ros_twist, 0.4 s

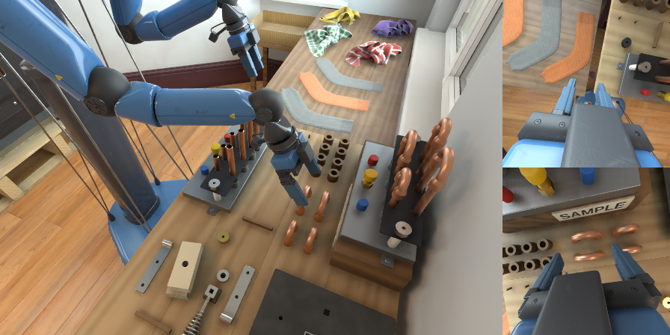R 667 -44 83, 50 0 -87, 0 -100 1, 94. L 388 280 149, 38 0 -93, 0 -100 0, 40. Base. Camera 736 -473 628, -30 59 -75, 91 42 -3

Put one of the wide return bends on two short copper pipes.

right_twist: {linear: {x: 0.000, y: 0.000, z: -0.014}, angular: {x: 0.00, y: -0.01, z: 0.00}}
right_gripper: {position: 0.094}
left_twist: {linear: {x: 0.000, y: 0.000, z: 0.000}, angular: {x: 0.00, y: 0.00, z: 0.00}}
left_gripper: {position: 0.040}
cmd_vel: {linear: {x: 0.000, y: 0.000}, angular: {z: 0.000}}
